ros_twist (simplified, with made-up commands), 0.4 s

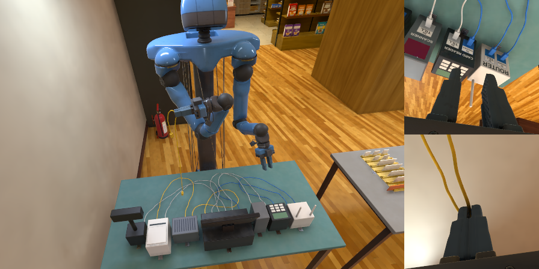R 453 -177 683, 13 -99 -7, 99 13 0, 3. L 477 287 273, 45 14 -88, -30 95 0, 28. Base. Camera 1226 -125 1195, -76 5 -64, 11 99 -5

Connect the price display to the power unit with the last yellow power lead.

right_twist: {linear: {x: -0.059, y: 0.091, z: -0.061}, angular: {x: -0.15, y: -0.02, z: 0.01}}
right_gripper: {position: 0.000}
left_twist: {linear: {x: 0.000, y: 0.000, z: 0.000}, angular: {x: 0.00, y: 0.00, z: 0.00}}
left_gripper: {position: 0.028}
cmd_vel: {linear: {x: 0.000, y: 0.000}, angular: {z: 0.000}}
